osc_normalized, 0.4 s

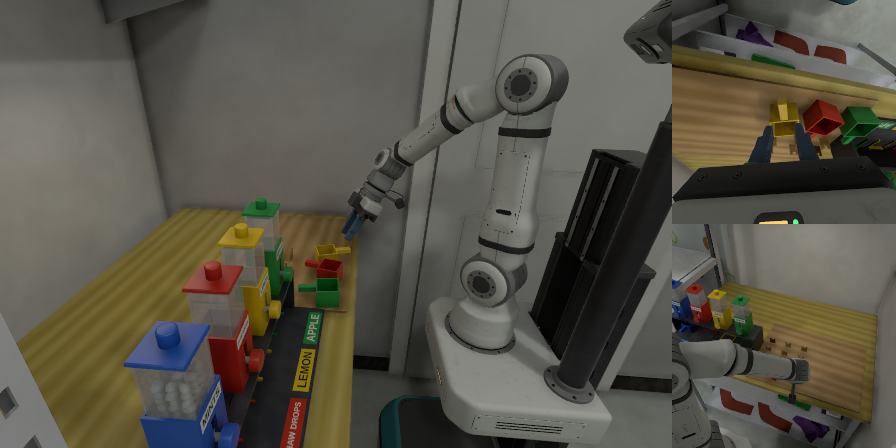R 401 -185 101, 47 16 -87, -30 95 1, 30. Base. Camera 376 688 549, 6 -90 -43, -100 -8 2

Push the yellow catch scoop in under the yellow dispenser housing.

[0.000, 0.000, -0.050, 0.000, 0.000, 0.000, 0.46, 0.000, 0.000, 0.000]
